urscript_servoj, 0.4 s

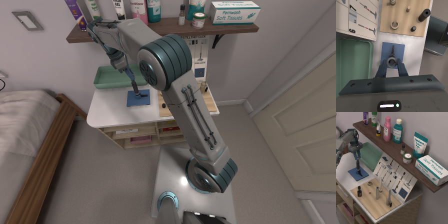R joints -50 35 1 67 -13 85 117, 460 413 892, 10 -24 -97, -90 -43 2, 28. Torso joints 308. Camera -8 159 1305, 53 6 -84, 12 -99 0
servoj([-0.8814, 0.6148, 0.0110, 1.1746, -0.2333, 1.4805, 2.0468])
rq_move(191)
set_torso([0.308])

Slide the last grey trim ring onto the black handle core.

servoj([-0.9620, 0.6769, -0.0345, 1.1067, -0.3494, 1.5835, 2.0882])
rq_move(214)
